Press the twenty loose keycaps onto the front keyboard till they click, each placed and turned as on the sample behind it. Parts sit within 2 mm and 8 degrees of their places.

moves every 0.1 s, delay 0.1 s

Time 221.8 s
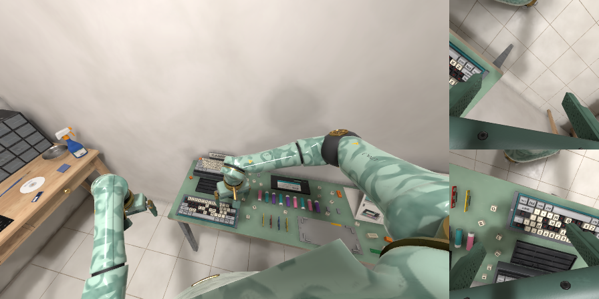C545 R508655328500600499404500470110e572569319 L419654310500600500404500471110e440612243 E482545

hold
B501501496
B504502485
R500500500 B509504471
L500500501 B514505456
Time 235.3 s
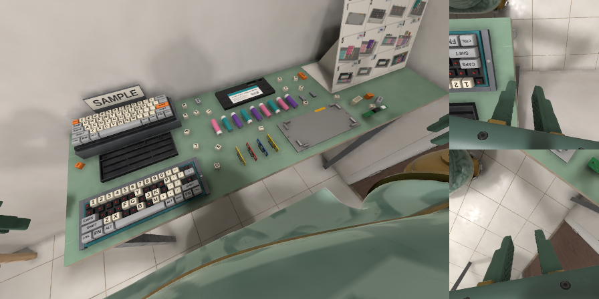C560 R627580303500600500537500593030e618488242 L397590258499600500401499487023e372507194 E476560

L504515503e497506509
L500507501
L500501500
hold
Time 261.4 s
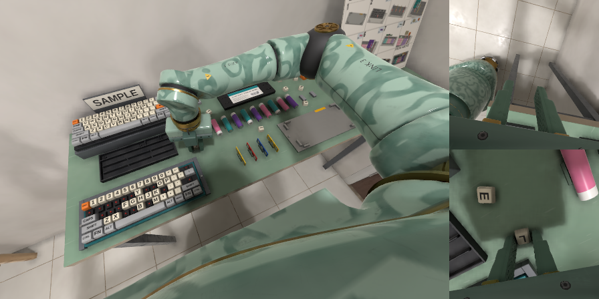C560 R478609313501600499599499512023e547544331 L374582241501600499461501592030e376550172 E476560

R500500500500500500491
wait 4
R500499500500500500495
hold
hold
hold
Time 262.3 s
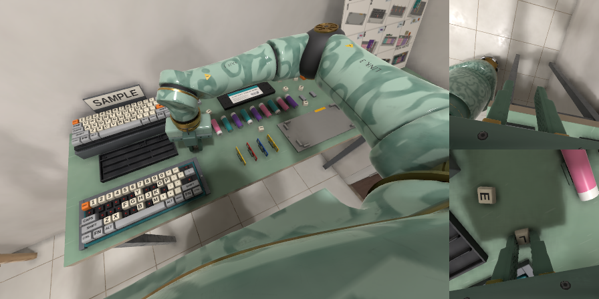C560 R478609313501600499599499512017e547544331 L374582241501600499461501592030e376550172 E476560

R501496499
R500492499501497500500
R499488498500486500500
R498485496500472500500
R496483492500459500500
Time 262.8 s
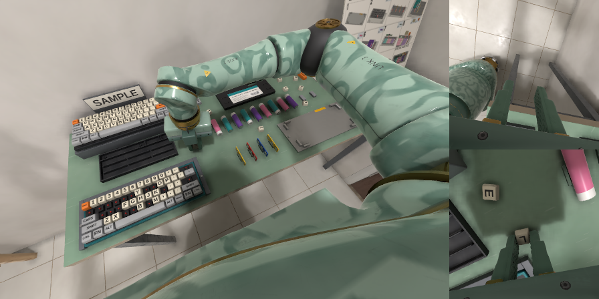C560 R478605313501600499597499525017e546540331 L374582241501600499461501592030e376550172 E476560

R494483488500450500500
R492486484500447500500
R490489482499446500500
R490493481499445500500
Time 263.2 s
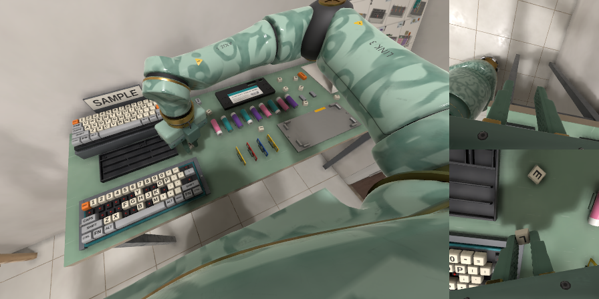C560 R475600309501600500565500576017e543533331 L374582241501600499461501592030e376550172 E476560

R490495481500445500500
R490497480500446500500
R489499480500446500500
R489500480499445500500
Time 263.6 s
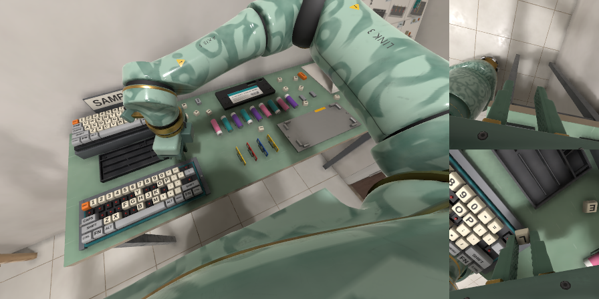C560 R471598301501600500491500600017e535527329 L374582241501600499461501592030e376550172 E476560

R489500480499446500500
R489499480499446500500
R490499480500446500500e483494492
R490500480500445500500
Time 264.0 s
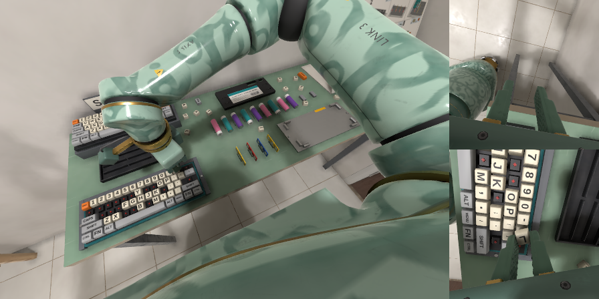C560 R466598292501600500417501556017e525522325 L374582241501600499461501592030e376550172 E476560

R490501480500446501500
R490501481499450500500
R492501484499456500500
R494502488500468500500
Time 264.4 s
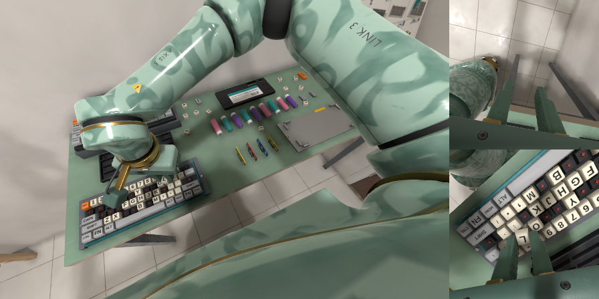C560 R461598284501600500401501485017e518520321 L374582241501600499461501592030e376550172 E476560

R496503492500480500500
R498502496500490500500
hold
hold
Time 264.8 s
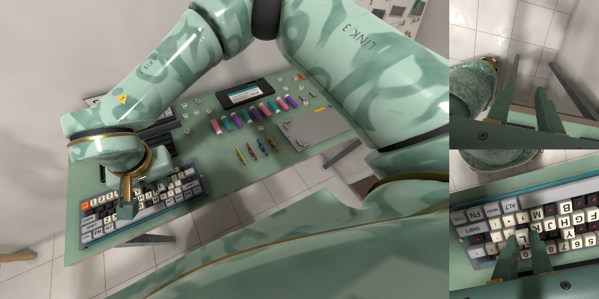C560 R460599281501600500408501460017e516520319 L374582241501600499461501592030e376550172 E476560

hold
hold
R501502499
R501505499500501500500
R501506500
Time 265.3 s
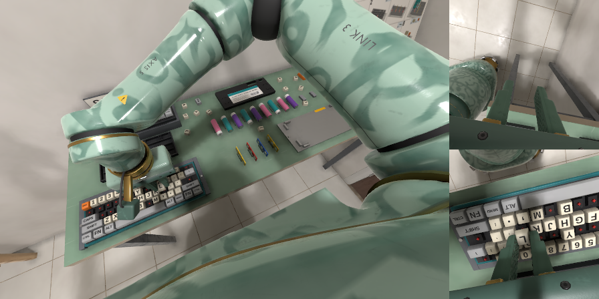C560 R460600281501600500408501460017e516520319 L374582241501600499461501592030e376550172 E476560

R500504500500500500510
R500502500500500500505
hold
hold
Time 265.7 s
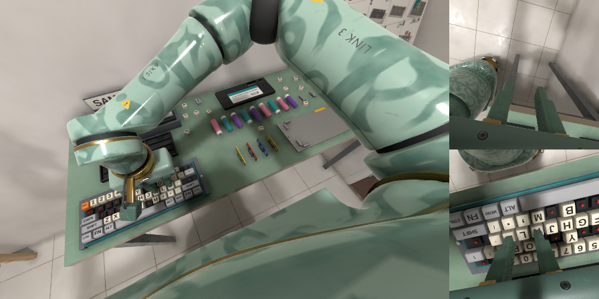C560 R460602281501600500408501461022e515521319 L374582241501600499461501592030e376550172 E476560

R501499499
R502496497
R502493495500500500478
R502495496
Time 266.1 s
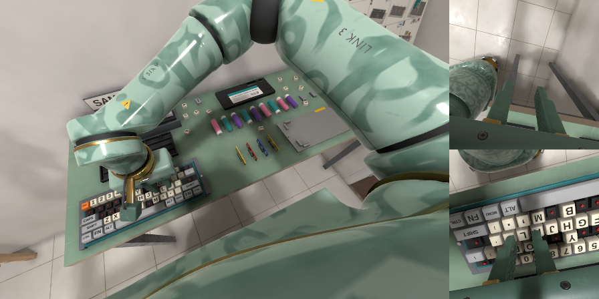C560 R460601280501600500408501461007e515520319 L374582241501600499461501592030e376550172 E476560

R501500498
R500504500
R500505500
R500507500
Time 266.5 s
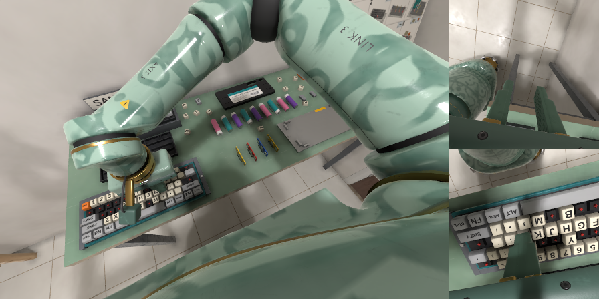C560 R460601280501600499408501461000e515520319 L374582241501600499461501592030e376550172 E476560

R500510499
R501511500
hold
hold
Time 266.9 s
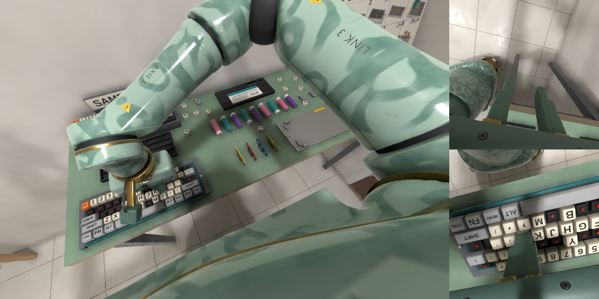C560 R460602280501600500408501461000e514521319 L373582241501600499461501592030e376550173 E476560

hold
R500503499
R501496502500501500523
R505491513500505500500
R511488528500512500500
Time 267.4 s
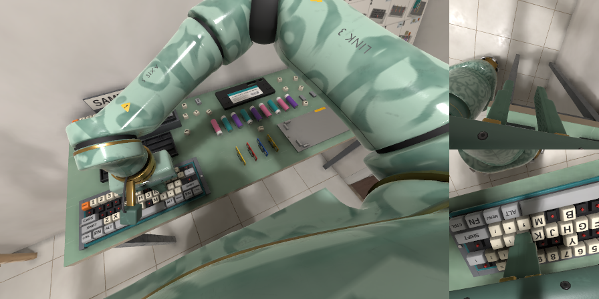C560 R460601280501600500408501461000e515521319 L374582241501600499460501592030e376550172 E476560

R518491545500520500500
R522496558500526500500
R523499563500530500500
R523499563500532500500
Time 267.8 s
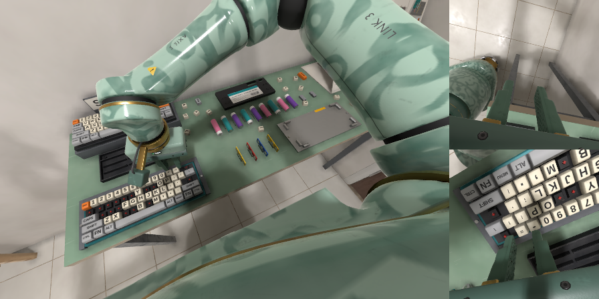C560 R467598297501600499401501486023e529518325 L374582241501600499461501592030e376550172 E476560

R524499564501532500500
R524500564501532500500
R524500564501533500500
R523501562500533500500
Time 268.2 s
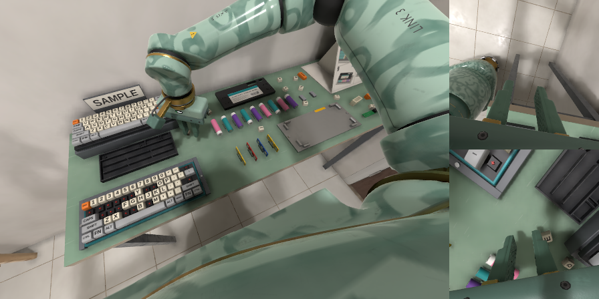C560 R477598323500600499405501532023e545520330 L374582241501600499461501592030e376550172 E476560

R521504557500530499500
R518508550501526499500
R513513534501519500500
R507516518501512500500
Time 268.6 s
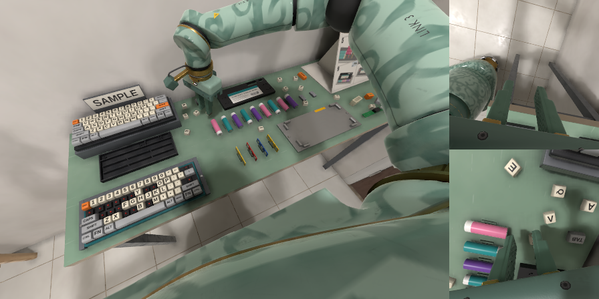C560 R486599347501600498428502569023e552523331 L374582241501600499461501592030e376550172 E476560

R502511507501505500500
R500504502
hold
hold
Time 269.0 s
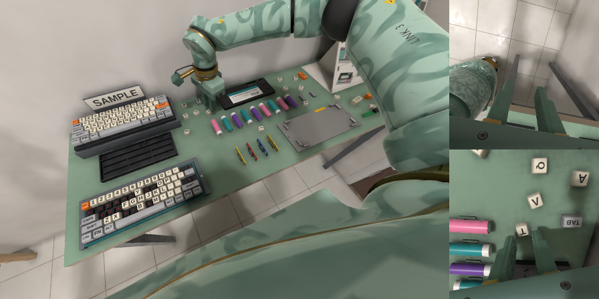C560 R488604352500600499436501577023e553526331 L374582241501600499461501592030e376550172 E476560

hold
R500508500500499500500
R500515500500498500500
R500514499
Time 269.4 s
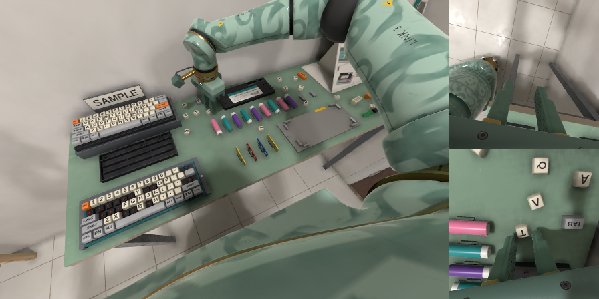C560 R488606352501600499435501576023e553527332 L374582241501600499461501592030e376550172 E476560

R500507499
hold
hold
R500499500500500500491
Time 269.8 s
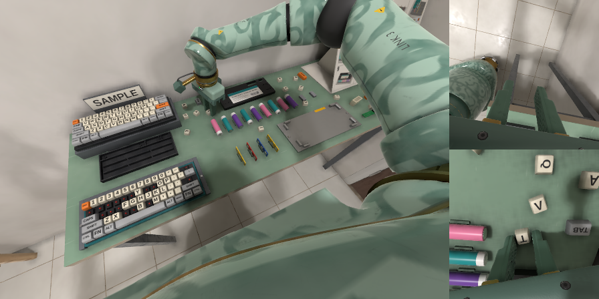C560 R488609352501600499434501575023e552529332 L374582241501600499461501592030e376550172 E476560

hold
hold
hold
hold
R501500500500500500495
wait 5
R500499499
hold
hold
R501499500
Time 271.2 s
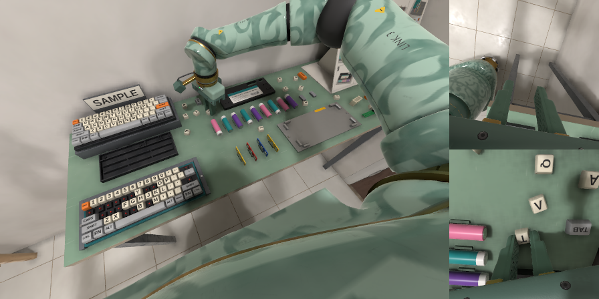C560 R488609352501600499434501575017e552529332 L374582241501600499461501592030e376550172 E476560

hold
R500498499
R499490498
R497481495500499500500
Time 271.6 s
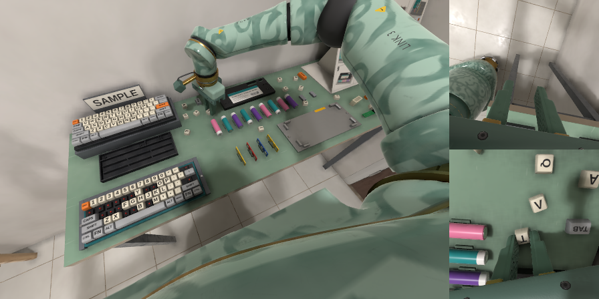C560 R488608352501600499434501575017e552528332 L374582241501600499461501592030e376550172 E476560

R491475484500493500500
R483474472500487500500
R474482459500480500500
R469491451500476500500
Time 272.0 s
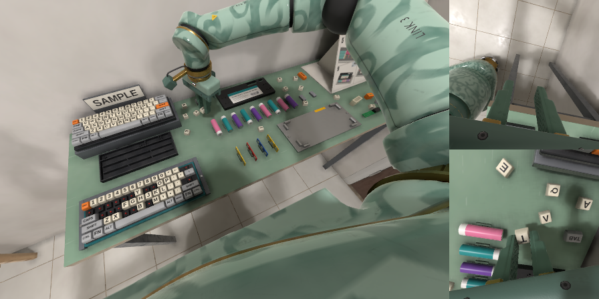C560 R481598342500600500422501563017e549522331 L374582241501600499461501592030e376550172 E476560

R467497447500474500500
R467499446499474500500
R466500446499474500500
R466500446499474500500
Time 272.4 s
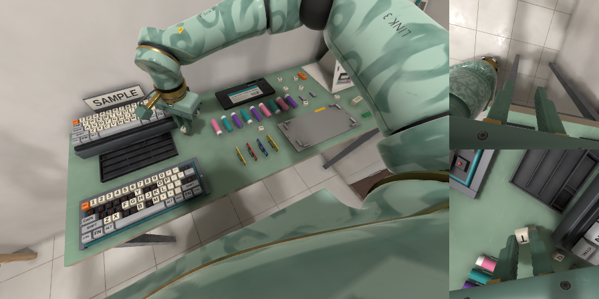C560 R467598320501600500405501530017e534521328 L374582241501600499461501592030e376550172 E476560

R466499447500475501500
R467499446500474501500
R467499447500474501500
R468500448499475500500
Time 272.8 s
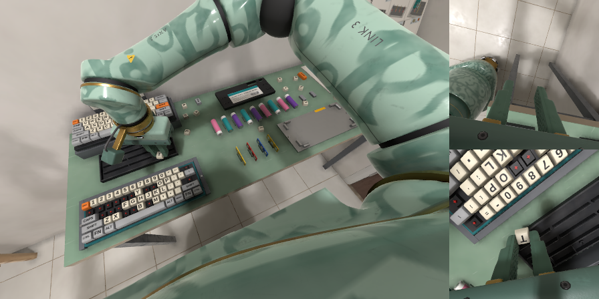C560 R452598298501600500400501493017e517520320 L374582241501600499461501592030e376550172 E476560

R470501451499476500500
R473501456500479501500
R480502467500485501500
R487504478500491501500
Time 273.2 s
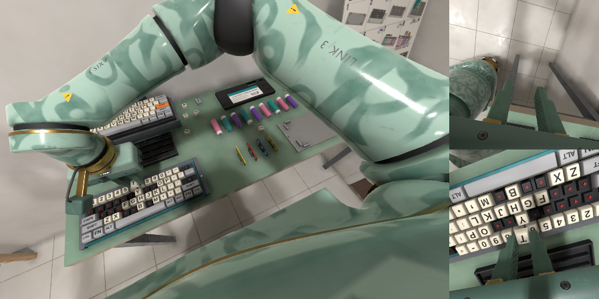C560 R441598280501600500407501464017e503521310 L374582241501600499461501592030e376550173 E476560

R493503489500496500500
hold
hold
hold
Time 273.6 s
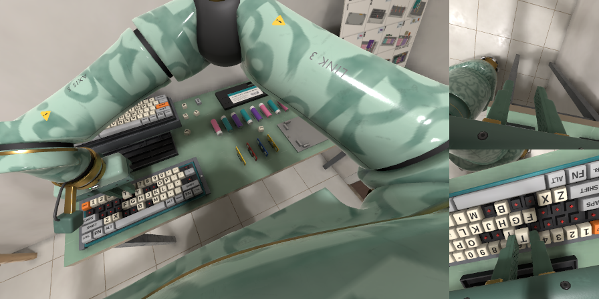C560 R439599278501600500408501460017e500522308 L374582241501600499461501592030e376550172 E476560

hold
R501502500
R501505501
R501506501
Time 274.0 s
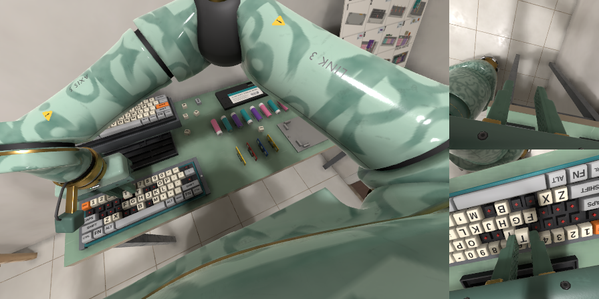C560 R439600278501600500408501460017e500522308 L374582241501600499461501592030e376550172 E476560

R500504500500500500510
R500502499500500500505
hold
hold
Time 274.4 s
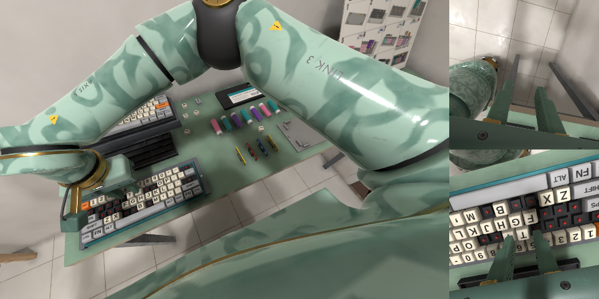C560 R439602278501600500408501460022e500524308 L374582241501600499461501592030e376550172 E476560

R501499500
R502496497
R503493494500500500478
hold
R501500498
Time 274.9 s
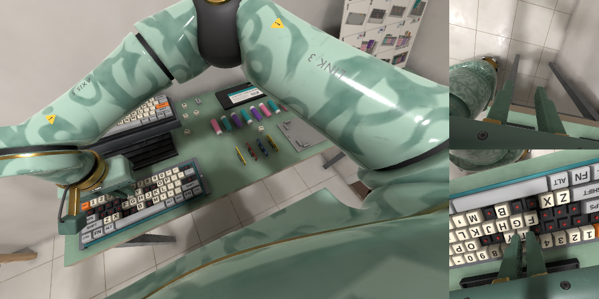C560 R440600277501600500408501460000e500523308 L374582241501600499461501592030e376550172 E476560

R501503500
R500505500
R500508500
R500510499
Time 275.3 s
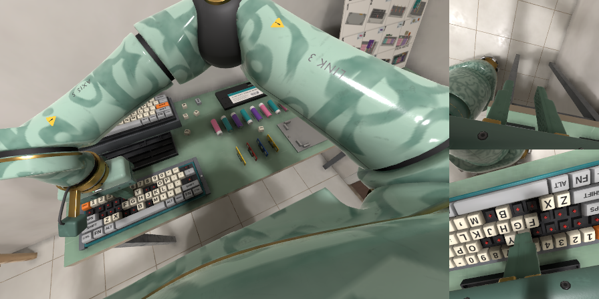C560 R440601276501600500408501460000e500523308 L374582241501600499461501592030e376550172 E476560

R501510499
hold
hold
R500503500
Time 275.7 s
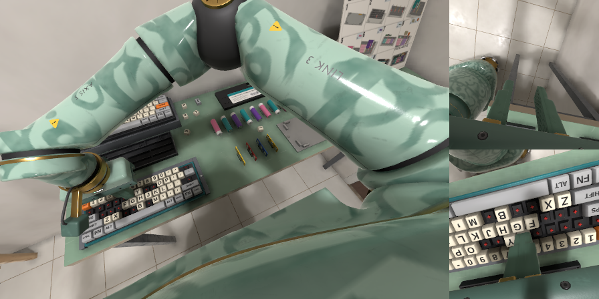C560 R440602276501600500408501460000e500524308 L373582241501600499461501592030e376550173 E476560

R502496501499501500523
R509491510500504500500e512497511
R518487522500508500500
R527491536500514500500
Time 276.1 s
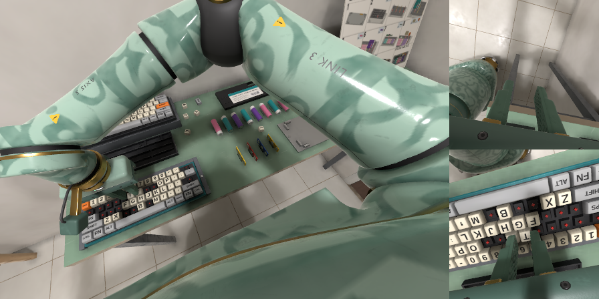C560 R442599279501600500407501464023e505522312 L374582241501600499461501592030e376550172 E476560

R533496546500519500500
R536499551500523500500
R535499553500524500500
R532499554500524500500
